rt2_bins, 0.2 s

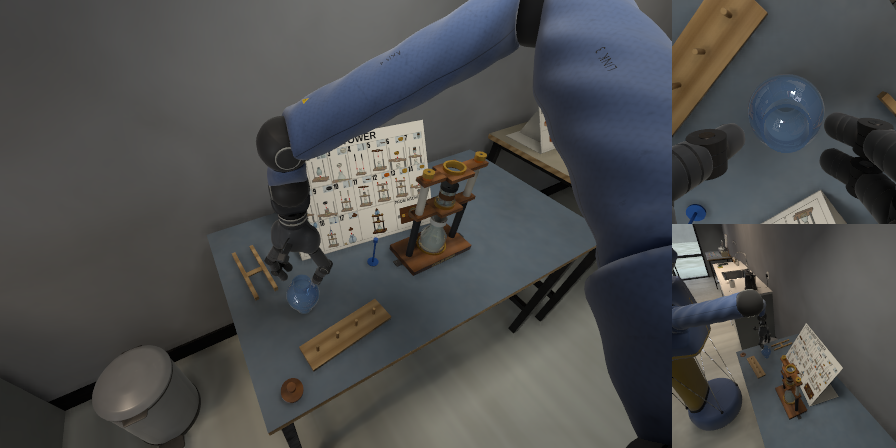R 617 -15 160, -1 0 -100, 46 89 -1, 59, tips 0 -42 177, 15 40 178, -15 40 178. Base. Head -10 43. Camera 138 -19 774, 72 -13 -69, -18 -98 0

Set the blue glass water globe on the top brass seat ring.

0 128 128 128 128 127 128 157 128 128 128 128 128 128 128 128 128 128 128 128 128 128
